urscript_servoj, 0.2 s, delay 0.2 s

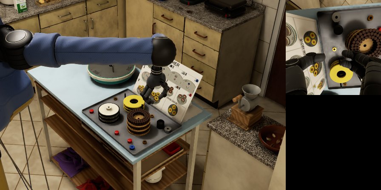R joints 101 69 -123 103 -67 -1 -29, 651 -563 131, -1 0 -100, -89 46 1, 43, tips 0 -33 159, 15 32 160, -15 32 160. Torso joints 889. Base. Camera -885 -1337 1393, 71 40 -58, 49 -87 1
servoj([1.7642, 1.1979, -2.1419, 1.8043, -1.1780, -0.0194, -0.5058])
rq_move(184)
set_thumb([0.000, -0.033, 0.159])
set_index([0.015, 0.032, 0.160])
set_middle([-0.015, 0.032, 0.160])
set_torso([0.889])
set_base([0.000, 0.000, 0.0000])

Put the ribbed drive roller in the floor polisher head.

servoj([1.7229, 1.3314, -2.1335, 1.7613, -1.1597, -0.0444, -0.7222])
set_middle([-0.015, 0.031, 0.160])
set_torso([0.888])
set_base([0.000, 0.000, 0.0002])
